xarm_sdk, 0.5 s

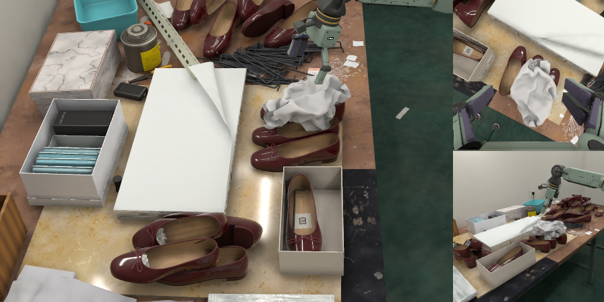R 845 -200 254, 36 12 -93, 46 -88 6, 118. Camera 807 1380 1465, 13 -72 -68, -99 -8 -9
arm.set_servo_cartesian([845.5, -199.8, 253.9, 176.2, -21.7, 29.2])
arm.set_gripper_position(835)

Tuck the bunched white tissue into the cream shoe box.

arm.set_servo_cartesian([847.0, -235.4, 251.7, 174.5, -19.2, 19.9])
arm.set_gripper_position(850)
